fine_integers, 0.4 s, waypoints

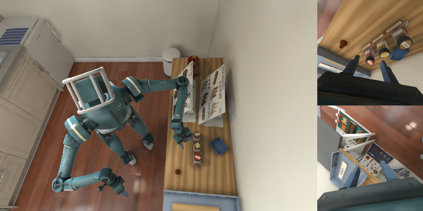R 467 -228 992, 44 0 -90, -90 -2 -44, 60. L 511 260 1000, 43 3 -90, 15 98 10, 60. Base. Camera 734 -23 2192, -42 24 -87, 64 76 -10
46654,-22810,99230,-19926,19525,-4598,5986,51140,25986,100017,2307,26939,897,6036,0,0,0

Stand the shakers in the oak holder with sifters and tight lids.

done
